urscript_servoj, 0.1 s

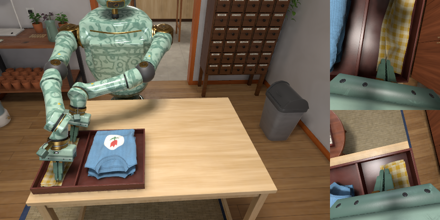R joints 97 3 -106 25 -114 71 8, 753 -173 791, 37 -11 -92, -1 -99 11, 2. L joints 91 -13 -94 61 86 -76 101, 556 -174 791, 32 -24 -92, -3 -97 25, 2. Torso joints 206. Base. Camera 1276 175 1479, -80 6 -60, 6 100 2
servoj([1.6901, 0.0505, -1.8428, 0.4425, -1.9887, 1.2334, 0.1357]) # right
rq_move(250) # right
servoj([1.5915, -0.2234, -1.6373, 1.0572, 1.4980, -1.3341, 1.7600]) # left
rq_move(251) # left
set_torso([0.206])
set_base([0.000, 0.000, 0.0000])

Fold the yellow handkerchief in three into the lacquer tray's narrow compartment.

servoj([1.6889, 0.0490, -1.8423, 0.4385, -1.9880, 1.2327, 0.1330]) # right
rq_move(245) # right
servoj([1.5667, -0.2223, -1.6029, 1.0596, 1.4704, -1.3603, 1.7608]) # left
rq_move(255) # left
set_base([0.000, 0.000, 0.0002])
